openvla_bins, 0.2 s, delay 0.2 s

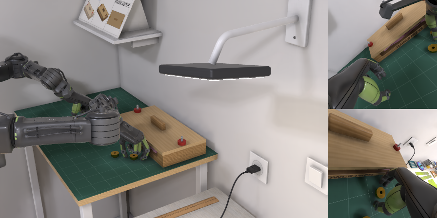R -106 166 1590, 2 91 41, 98 5 -16, 45, tips 15 17 124, 24 77 125, 7 77 125, -10 40 66, -21 39 59. L -303 52 1714, 2 91 41, -86 22 -46, 34, tips 15 -22 124, 23 -71 126, 6 -72 125, -10 -40 66, -22 -39 59. Base. Camera 805, -3 -91 -40

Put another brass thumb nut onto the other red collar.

128 128 128 128 128 128 91 128 130 128 128 126 128 128 126 128 128 128 128 128 128 128 128 128 128 128 128 128 92 128 128 128 128 128 128 128 128 128 128 128 128 128 128 128 128 128 128
